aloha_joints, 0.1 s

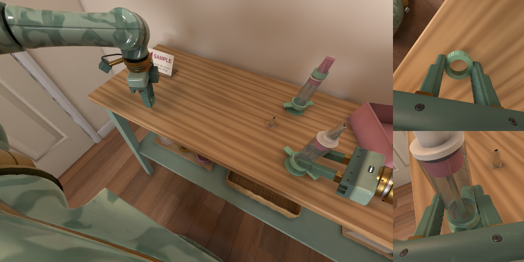R joints 86 65 -98 117 -41 22 -85, 477 -120 64, 24 89 -38, 97 -26 -1, 41. L joints 119 71 -114 115 120 -97 9, 455 362 57, 1 2 -100, 89 46 1, 35. Torso joints 230. Base. Head 29 54. Camera 178 35 433, 51 28 -81, 48 -88 0
[2.084, 1.243, -1.985, 2.005, 2.092, -1.690, 0.165, 0.32, 1.501, 1.139, -1.716, 2.042, -0.712, 0.392, -1.481, 0.37, 0.230, 0.000, 0.000, 0.000, 0.499, 0.948]

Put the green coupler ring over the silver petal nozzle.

[2.146, 1.118, -1.988, 2.045, 2.170, -1.712, 0.556, 0.22, 1.497, 1.137, -1.713, 2.039, -0.710, 0.394, -1.485, 0.28, 0.230, 0.000, 0.000, 0.001, 0.497, 0.947]
